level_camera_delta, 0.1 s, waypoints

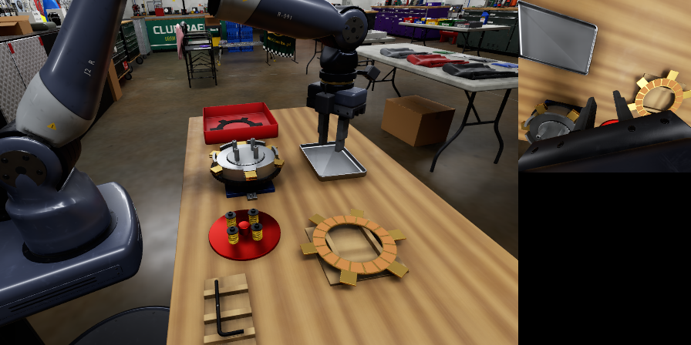R 147 271 580, 0 100 1, 66 1 -75, 33. Base. Camera 1228, -2 51 86, 100 4 0

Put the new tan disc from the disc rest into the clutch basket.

R522506453499479499500 B500500500
